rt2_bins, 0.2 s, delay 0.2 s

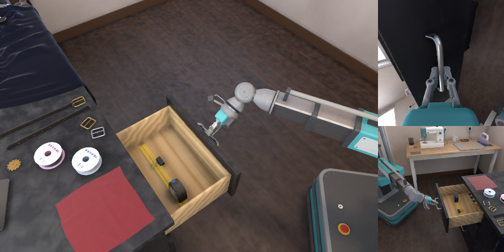R 811 -83 88, 56 57 -60, -42 -43 -80, 9. Camera 773 474 905, 12 -58 -81, -99 -17 -2

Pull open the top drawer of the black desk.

0 123 122 128 128 128 128 255
